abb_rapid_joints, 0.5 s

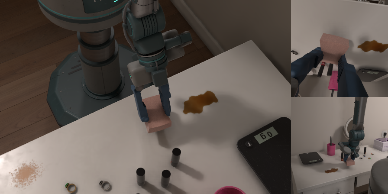R joints 4 48 127 -1 -24 8, 547 -30 67, 47 -2 -88, 16 99 6, 43. Torso joints 253. Camera 938 -302 927, -45 25 -86, 48 88 0
MoveAbsJ [3.6,48.5,127.1,-1.4,-23.9,7.7], vmax, fine, tool0;
g_MoveTo 43.2;
Set_torso [252.8];

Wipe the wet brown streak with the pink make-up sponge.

MoveAbsJ [-0.7,54.5,124.2,-7.2,-26.8,8.9], vmax, fine, tool0;
g_MoveTo 42.0;
